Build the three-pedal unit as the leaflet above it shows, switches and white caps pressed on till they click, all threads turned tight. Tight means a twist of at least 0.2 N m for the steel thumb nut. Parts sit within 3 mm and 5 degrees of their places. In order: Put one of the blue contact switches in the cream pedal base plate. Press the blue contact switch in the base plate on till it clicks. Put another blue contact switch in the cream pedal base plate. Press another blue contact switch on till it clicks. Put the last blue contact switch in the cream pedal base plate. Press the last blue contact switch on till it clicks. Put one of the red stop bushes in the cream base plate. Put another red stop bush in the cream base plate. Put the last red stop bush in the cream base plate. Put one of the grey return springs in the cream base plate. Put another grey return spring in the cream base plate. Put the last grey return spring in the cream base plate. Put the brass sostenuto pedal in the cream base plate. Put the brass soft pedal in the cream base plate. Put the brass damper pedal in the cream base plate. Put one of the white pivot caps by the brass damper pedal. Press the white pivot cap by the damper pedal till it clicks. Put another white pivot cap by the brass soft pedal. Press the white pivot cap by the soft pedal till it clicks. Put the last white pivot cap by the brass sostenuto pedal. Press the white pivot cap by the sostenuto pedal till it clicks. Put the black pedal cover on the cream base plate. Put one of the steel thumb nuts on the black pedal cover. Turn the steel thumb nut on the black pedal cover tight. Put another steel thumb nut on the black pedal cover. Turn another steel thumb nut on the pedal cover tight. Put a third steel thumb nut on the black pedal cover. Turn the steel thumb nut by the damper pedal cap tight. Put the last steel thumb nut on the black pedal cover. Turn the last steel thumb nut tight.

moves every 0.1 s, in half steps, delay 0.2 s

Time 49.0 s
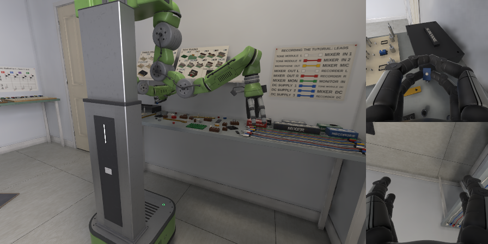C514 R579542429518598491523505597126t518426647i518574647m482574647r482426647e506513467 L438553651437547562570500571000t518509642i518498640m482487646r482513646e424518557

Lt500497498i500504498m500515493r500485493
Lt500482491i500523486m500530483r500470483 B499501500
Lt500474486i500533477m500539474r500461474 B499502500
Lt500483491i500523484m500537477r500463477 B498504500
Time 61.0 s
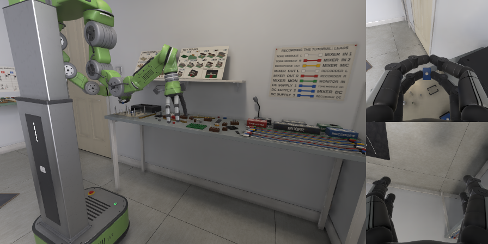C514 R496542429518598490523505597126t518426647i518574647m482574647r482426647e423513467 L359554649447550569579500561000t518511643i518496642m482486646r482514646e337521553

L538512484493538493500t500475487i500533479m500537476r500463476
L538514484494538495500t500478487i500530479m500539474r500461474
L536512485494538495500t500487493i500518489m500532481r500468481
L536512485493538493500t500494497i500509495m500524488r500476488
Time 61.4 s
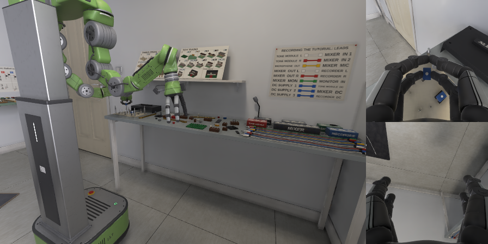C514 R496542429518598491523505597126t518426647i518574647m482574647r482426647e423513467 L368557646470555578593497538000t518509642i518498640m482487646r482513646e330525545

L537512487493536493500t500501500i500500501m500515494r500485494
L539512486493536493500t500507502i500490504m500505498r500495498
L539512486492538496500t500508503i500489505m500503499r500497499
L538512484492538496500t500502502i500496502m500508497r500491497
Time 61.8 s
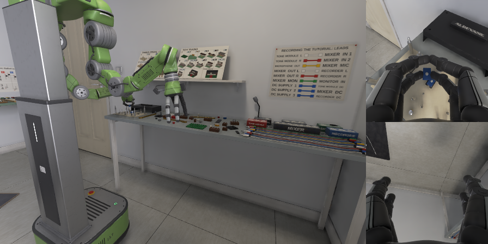C514 R496542429518598491523505597126t518426647i518574647m482574647r482426647e423513467 L378560643494560580599495512000t518510642i518498641m482487646r482513646e325528541

L539512486491538494500t500487495i500517491m500524488r500475488
L539514486491538497500t500475487i500532479m500537477r500463477
L539514486491538497500t500478487i500530479m500539474r500462474
L540518487491536497500t500486493i500518489m500533481r500468481
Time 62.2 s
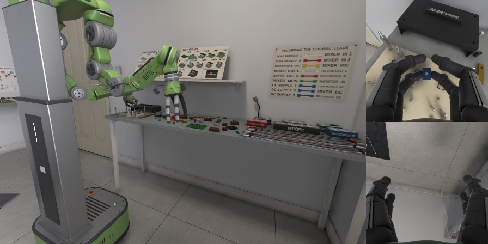C514 R496542429518598491523505597126t518426647i518574647m482574647r482426647e423513467 L387563640517565574598491485002t518512644i518494643m482486646r482513646e322528539

L535520488491534497500t500493497i500509495m500524488r500477488
L525524490493526497500t500500499i500500501m500515494r500486494
L511530495496514498500t500507502i500491504m500505498r500496498
L503526498497506499500t500508502i500489504m500503499r500497499
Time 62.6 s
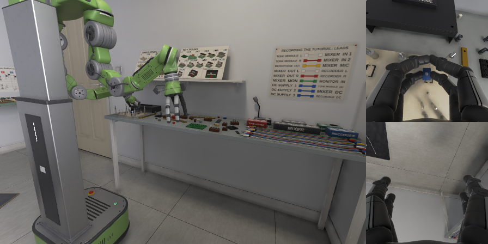C514 R496542429518598491523505597126t518426647i518574647m482574647r482426647e423513467 L397567636536569563591488460000t518509642i518498640m482487646r482513645e322528540

L499518498t500503501i500495502m500508497r500492497
L497510499t500488495i500516491m500524488r500476488
L497504499t500476487i500531479m500537476r500463477
Lt500478488i500530480m500539475r500461475
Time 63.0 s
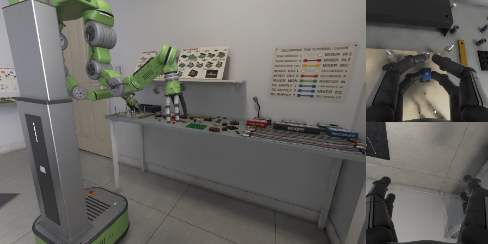C514 R496542429518598491523505597126t518426647i518574647m482574647r482426647e423513467 L399572636541570559588487454010t518516644i518490644m482486646r482514646e322528541

Lt500487493i500518489m500532481r500468481
Lt500494497i500509496m500524488r500476488
Lt500501500i500500501m500515494r500486494
Lt500507503i500490505m500505499r500495499
Lt500508503i500489505m500503499r500497500
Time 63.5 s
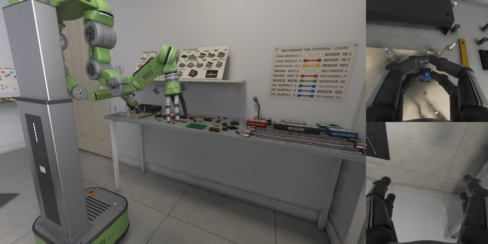C514 R496542429518598491523505597126t518426647i518574647m482574647r482426647e423513467 L399573636541570559588487454000t518509642i518498640m482487645r482513645e322529541

Lt500505502
Lt500495498i500507497m500514494r500486494
Lt500481492i500525486m500529485r500471484
Lt500474486i500535476m500539475r500460474
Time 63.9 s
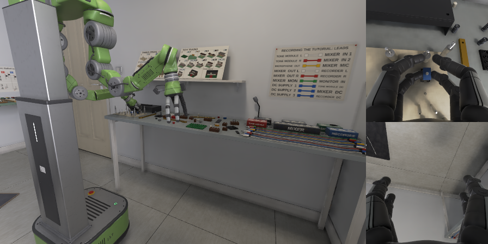C514 R496542429518598491523505597126t518426647i518574647m482574647r482426647e423513467 L399573636541570559588487454012t518516645i518488645m482486646r482515647e322529541

Lt500481489i500526482r500461475
L497498499502500499500t500488494i500517490m500530483r500469483
L496500498505502497500t500495497i500508496m500522489r500478489
L496502498507502496500t500502500i500498501m500513495r500487495
L496502498507502496500t500509503i500489504m500503499r500497499
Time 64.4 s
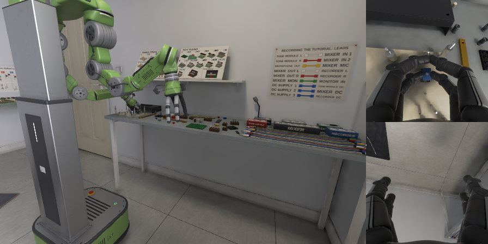C514 R496542429518598491523505597126t518426647i518574647m482574647r482426647e423513467 L399573636541570559588487454000t518508642i518498640m482487645r482513646e322529541

L498502497507502496500i500489504
L496504498t500504502i500494503m500505498r500495498
L497504499t500488495i500515493m500522490r500478490
L497504499t500476488i500531481m500535479r500465479
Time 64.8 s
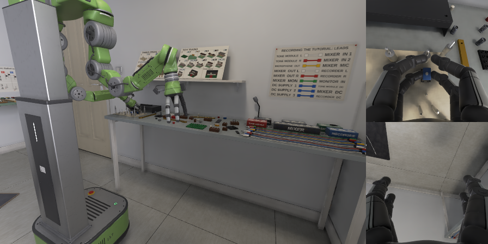C514 R496542429518598491523505597126t518426647i518574647m482574647r482426647e423513467 L399573635544566562587486452009t518515645i518490644m482486646r482514646e320530539

Lt500476487i500532478m500539475r500461475
L496502498t500485492i500520487m500534480r500466480
Lt500492496i500512494m500525487r500474487
L493500497t500499499i500503499m500516493r500483493
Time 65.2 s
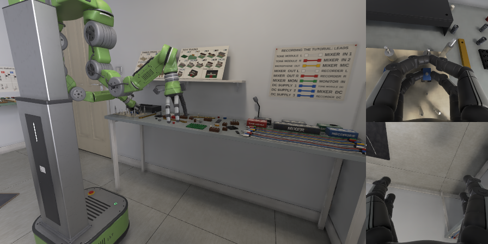C514 R496542429518598491523505597126t518426647i518574647m482574647r482426647e423513467 L398574635544565562587486452000t518508642i518498640m482487645r482513645e320530539

L493500497498500501500t500506502i500493503m500507498r500493498
L497502499496498508500t500509503i500489504m500503499r500497499
L501502502494498516500t500506502i500492503m500505498r500495498
L504502502494498519500t500491496i500512494m500521490r500478489
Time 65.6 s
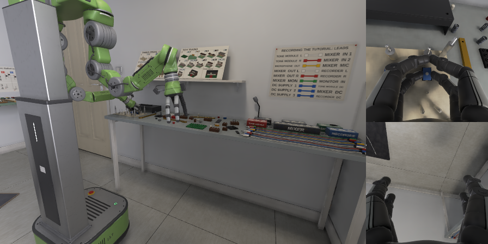C514 R496542429518598491523505597126t518426647i518574647m482574647r482426647e423513467 L398575635544565561587487452000t518510643i518497641m482487646r482514646e320530538

L504502502491500518500t500477488i500529481m500534479r500464478
L504502502490500514500t500476487i500532478m500538475r500460474
L502502503492500510500t500483490i500523483m500536477r500462476
L501500502t500493496i500511494m500524487r500474487
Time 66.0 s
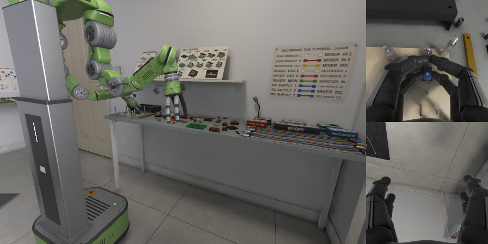C514 R496542429518598491523505597126t518426647i518574647m482574647r482426647e423513467 L399575636535573558588495454000t518509642i518498640m482488645r482514646e324528542

Lt500508502i500490504m500504498r500494497
L500500500500500500500t500517504i500477507m500492501r500507501
Lt500516504m500491501r500508501
L498500501t500509503m500490502r500508502
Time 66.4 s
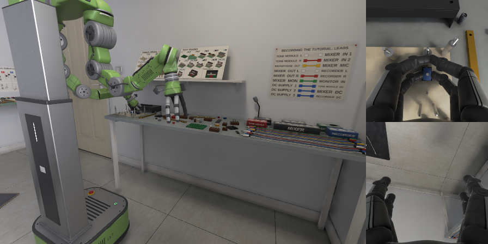C514 R496542429518598491523505597126t518426647i518574647m482574647r482426647e423513467 L399576636531577556589498454000t518510642i518497640m482487645r482514646e327526545

Li500495501m500495501r500504501
Lt500499500m500496501r500501500
Lt500498500i500501500
hold
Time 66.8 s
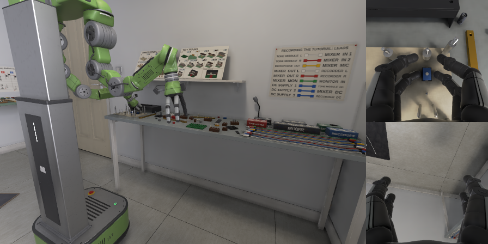C514 R496542429518598491523505597126t518426647i518574647m482574647r482426647e423513467 L399576636531577556589498454032t518525646i518477646m482480646r482521647e327526545

Lm500498501
L497498499t500499500i500501500
L497492499i500501500
L497484499
L498478501t500499500i500501500m500501500
L497476499i500501500
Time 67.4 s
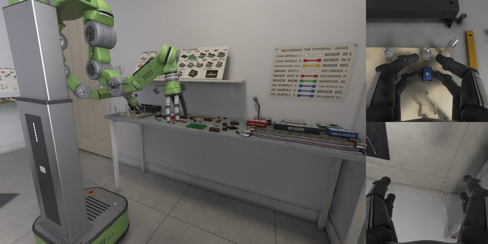C514 R496542429518598491523505597126t518426647i518574647m482574647r482426647e423513467 L399575636531577556589498454028t518522646i518478646m482477647r482521646e327526545

L497478499
L497484499m500501499
hold
hold
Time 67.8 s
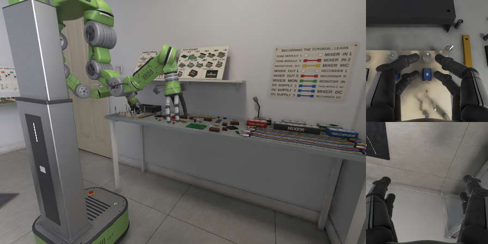C514 R496542429518598491523505597126t518426647i518574647m482574647r482426647e423513467 L399570636531577556589498454027t518521646i518479646m482478647r482521646e327526545

Li500501500m500501500r500499500
Lt500496500i500505500m500504500r500495500
hold
Lt500496500i500505500m500504500r500495500
Lt500496500i500505500m500504500r500495500
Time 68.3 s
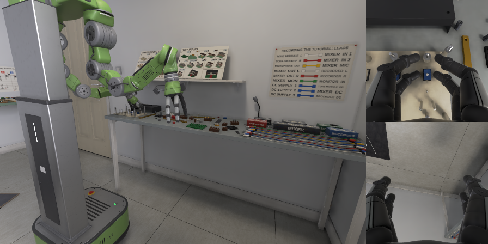C514 R496542429518598491523505597126t518426647i518574647m482574647r482426647e423513467 L399570636531577556589498454022t518519646i518481646m482481646r482519647e327526545

Lt500496500i500505500m500504500r500495500
Lt500496500i500505500m500504500r500495500
Lt500496500i500505500m500504500r500495500
Lt500496500i500505500m500504500r500495500
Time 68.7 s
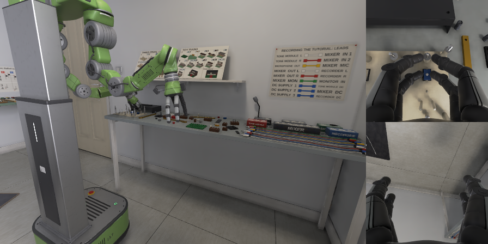C514 R496542429518598491523505597126t518426647i518574647m482574647r482426647e423513467 L399570636531577556589498454011t518514646i518487647m482485646r482513647e327526545

Lt500496500i500505500m500504500r500495500
Lt500496500i500505500m500504500r500495500
Lt500496500i500504500m500504500r500496500
Lt500496500i500503500m500505500r500497500
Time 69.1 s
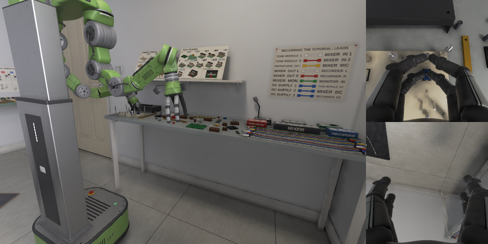C514 R496542429518598491523505597126t518426647i518574647m482574647r482426647e423513467 L399570636531577556589498454002t518510646i518492647m482489646r482508647e327526545

L499500498t500496500m500505500
L499506498t500496499i500508497m500506498r500493497
L497512499t500496498m500506497
L497514499m500506497
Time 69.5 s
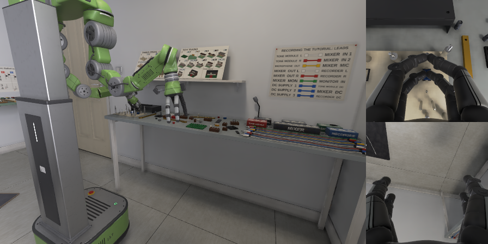C514 R496542429518598491523505597126t518426647i518574647m482574647r482426647e423513467 L399570636531577556589498454000t518506647i518493648m482493647r482506647e327526545

L497516499
L496524498i500508497r500492498
L495532496
L493538497r500493498
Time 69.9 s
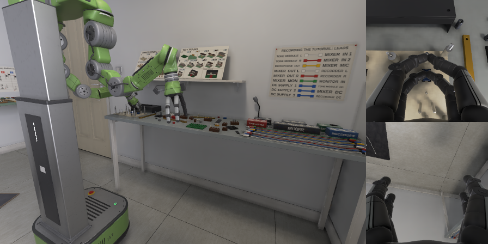C514 R496542429518598491523505597126t518426647i518574647m482574647r482426647e423513467 L399572636531576556589498454000t518507647i518495647m482493647r482505646e327526545

L494540499t500496498i500507497m500506498
Lm500506498r500494498
Li500506497
Lt500497498m500506498
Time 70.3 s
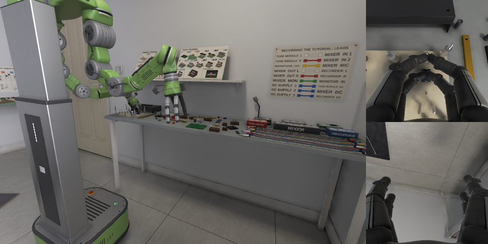C514 R496542428518598491523505597126t518426647i518574647m482574647r482426647e423513467 L400572636532576557589498454000t518507647i518495647m482492646r482504646e327526545

Lr500495498
L492536498
L492530498m500506499
L493520497m500505499
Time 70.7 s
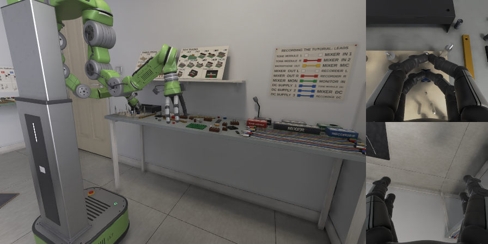C514 R496542428518598491523505597126t518426647i518574647m482574647r482426647e423513467 L400572636532576557589498454000t518508646i518495647m482492645r482504646e327526545

L493508497i500505498
L494496499
L494484499
L494474499i500504497r500496498
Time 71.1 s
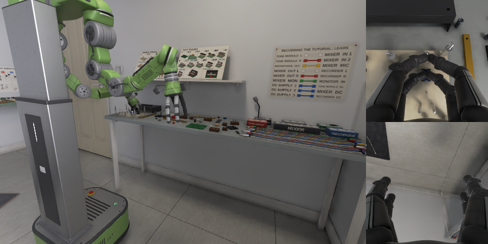C514 R496542429518598491523505597126t518426647i518574647m482574647r482426647e423513467 L399572636531577556589498454000t518508646i518495647m482492646r482505646e327526545

L496470498t500497498r500495498
L492462484r500496498
L485452467t500498499i500504498
L472454444
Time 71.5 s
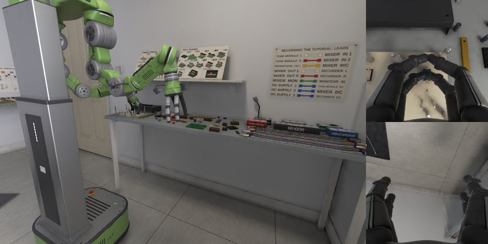C514 R496542429518598491523505597126t518426647i518574647m482574647r482426647e423513467 L399567636531577556589498454000t518507646i518495646m482492646r482505646e327525545

L460466423
L453480409
L453488402m500504498
L451494400r500496498
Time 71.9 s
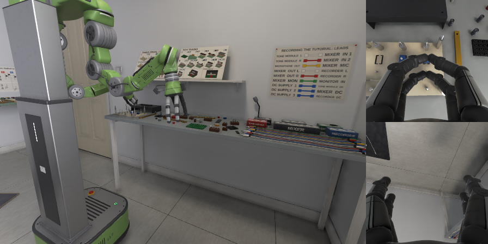C514 R496542429518598490523505597126t518426647i518574647m482574647r482426647e423513467 L392559622531577556589498454000t518508646i518495646m482492646r482505646e320527537

L450494401
L450494401
L450494398
L450496398
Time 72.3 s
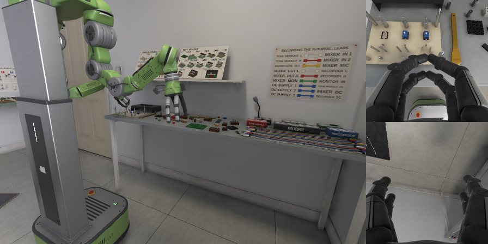C514 R496542429518598491523505597126t518426647i518574647m482574647r482426647e423513467 L382557601531577556589498454000t518508646i518495646m482492646r482505646e305527522

L449496399
L450494401
L451494400
L455496409
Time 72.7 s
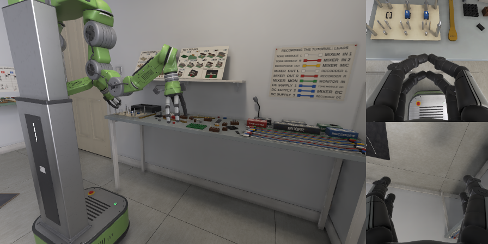C514 R496542429518598491523505597126t518426647i518574647m482574647r482426647e423513467 L371555580531577556589498454000t518508646i518495646m482492646r482505646e286524513

L460498423i500503499
L470498445m500503499
L482498466r500497499
L490500482
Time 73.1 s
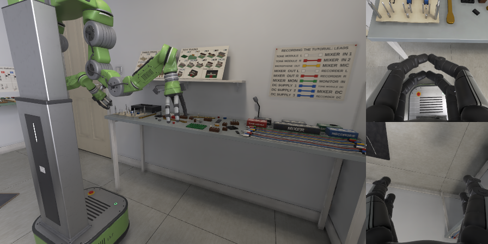C514 R496542429518598491523505597126t518426647i518574647m482574647r482426647e423513467 L362554562531577556589498454000t518508646i518495646m482492646r482505646e268517519

Li500504498r500497498e502526511
Le508528502
Re500498500 Le507524500
hold
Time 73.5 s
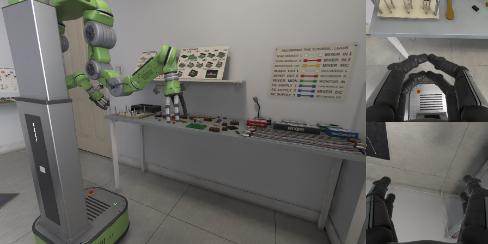C514 R496542429518598491523505597126t518426647i518574647m482574647r482426647e423513467 L360554558531577556589498454000t518508646i518495646m482492646r482505646e265516525

hold
hold
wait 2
L501500502
hold
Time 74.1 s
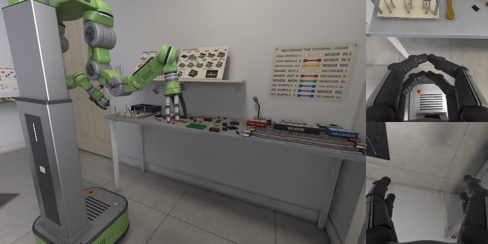C514 R496542429518598491523505597126t518426647i518574647m482574647r482426647e423513467 L361554558531577556589498454000t518508646i518495646m482492646r482505646e265519524

hold
L498500501
R498500501
R498506501 Lr500496499
R498514501e500516500 L498498501e503514501
R498520501e502524499 Le506524501
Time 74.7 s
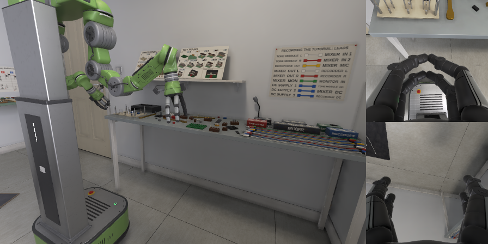C514 R496542429518598491523505597126t518426647i518574647m482574647r482426647e423513467 L361554558531577556589498454000t518508646i518495646m482492646r482505646e265519524

R500524500e502528499 Le508528502
R500528500e502530499 Le508528502
R497534499e500536500 Le510532500
R497538499e500538500 Lt500498499e513534501
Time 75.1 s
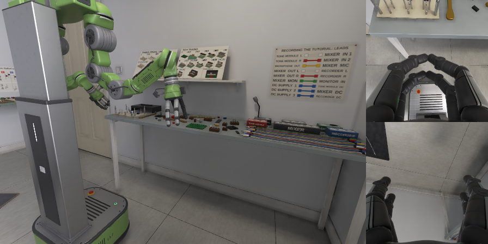C514 R496546429518598491523505597126t518426647i518574647m482574647r482426647e423517467 L361554559531577556589498454000t518508646i518495646m482492646r482505646e266523524

R498538501e500538500 Le513534501
R500540500e498538501 Le514532503
R500536500e500536500 Lm500504498e513528501
R498532501e500532500 Le513524501
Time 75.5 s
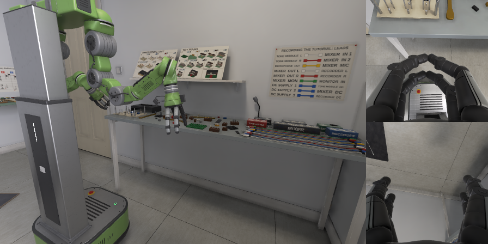C514 R496554429518598491523505597126t518426647i518574647m482574647r482426647e423526467 L361554559531577556589498454000t518508646i518495646m482492646r482505646e268530524

R498524501e500526500 Le511522502
R498522501e500522500 Li500503499e510518500
R498516501e500518500 Le508514502
R498514501e500516500 Le507512503
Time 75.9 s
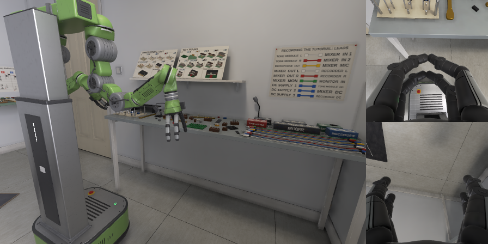C514 R496562429518598491523505597126t518426647i518574647m482574647r482426647e423532467 L361554559531577556589498454000t518508646i518495646m482492646r482505646e270536524

R498512501e500512500 Le506510501
R498510501e500510500 Le506508501
R497506499e500508500 Le504506502
R497506499e500506500 Le504504502
